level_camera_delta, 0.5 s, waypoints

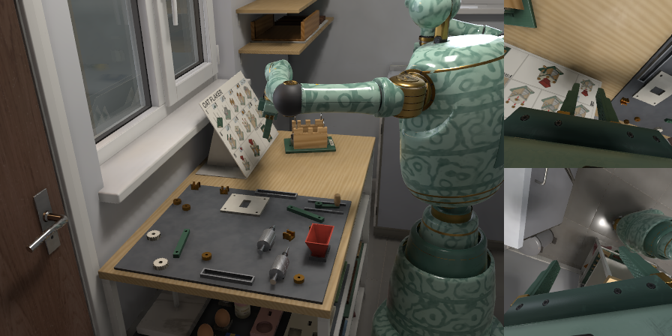R 670 563 2010, -1 100 0, 33 0 -94, 110. L 19 620 1591, -22 97 6, -13 3 -99, 32. Base. Camera 772, -2 43 90, 100 5 0

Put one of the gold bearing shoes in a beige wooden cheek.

R500500500500500500500 L365510405500507513500
